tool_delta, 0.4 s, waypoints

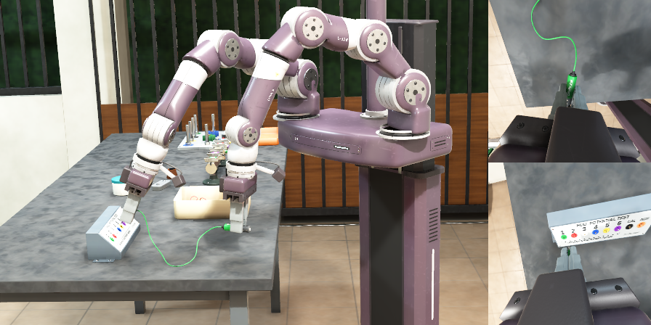R -300 550 1831, -40 92 0, 6 2 100, 5. L -37 569 1786, -9 100 3, 34 0 94, 15. Base. Camera 644, -1 23 97, 100 4 0

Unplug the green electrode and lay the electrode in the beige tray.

R512594401516481496495 L549568405492503549493 B500500500
